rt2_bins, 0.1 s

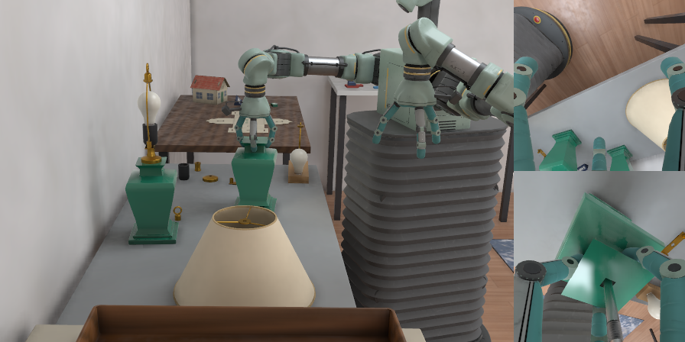R 536 -33 923, -2 -5 -100, -35 -93 5, 50, tips 0 -24 145, 33 18 146, -33 18 146. L 289 438 1037, 0 0 -100, 22 97 0, 142, tips 0 82 147, 71 -41 147, -71 -41 147. Base. Camera 1015 1737 1421, -25 -92 -30, -97 26 1

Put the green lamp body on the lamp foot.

0 128 128 127 128 128 128 193 128 128 128 128 128 128 128 128 128 128 128 128 128 128 128 0 128 128 128 128 128 128 128 128 128 128 128 128
